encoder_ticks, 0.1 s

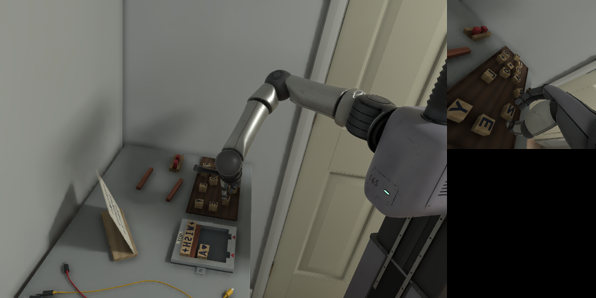R joints 92 65 54 111 73 98 -4, 344 -334 854, -1 -5 -100, -58 -81 5, 29, tips 13 18 104, 21 60 105, 5 60 105, -8 34 55. Torso joints 823. Base. Camera 681 500 1495, -30 -82 -48, -95 27 14
3095,2792,2666,3309,2876,3161,2002,29,13,18,104,21,60,105,5,60,105,-8,34,55,823,0,0,2048

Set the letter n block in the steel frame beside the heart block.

3108,2824,2640,3340,2815,3150,1930,30,13,18,104,21,60,105,5,60,105,-8,34,55,823,0,0,2048
